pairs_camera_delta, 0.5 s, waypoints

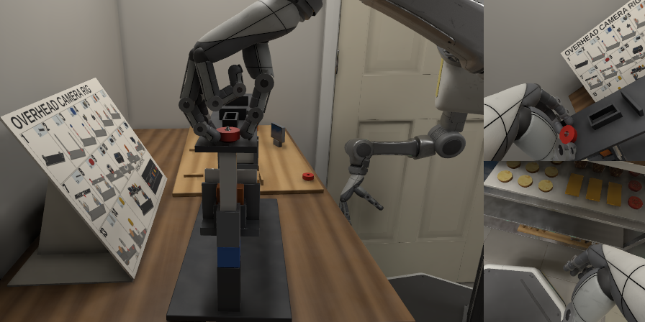R 426 191 1339, 52 85 -7, -81 52 28, 104, tips 9 -10 133, 25 112 135, 7 113 135, -11 113 131. L -14 -39 454, -1 94 33, 100 -3 9, 24, tips 15 -31 133, 28 -73 136, 6 -70 135, -11 -47 60. Base. Camera 1177, 0 -94 -33

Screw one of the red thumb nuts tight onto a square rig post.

R: position x=+0 y=+0 z=+0 thumb thumb_x=+0 thumb_y=+0 thumb_z=+0 index index_x=+0 index_y=+0 index_z=+0 ring ring_x=+0 ring_y=+0 ring_z=+0 | L: position x=+0 y=+0 z=+0 rotation rx=+0.0 ry=-0.1 rz=-0.1 grip=+18 thumb thumb_x=-1 thumb_y=+9 thumb_z=+0 index index_x=-2 index_y=-8 index_z=-1 middle middle_x=+1 middle_y=-11 middle_z=+0 ring ring_x=+0 ring_y=+3 ring_z=+9 | base forward=+0 left=+0 turn_left=+0.0
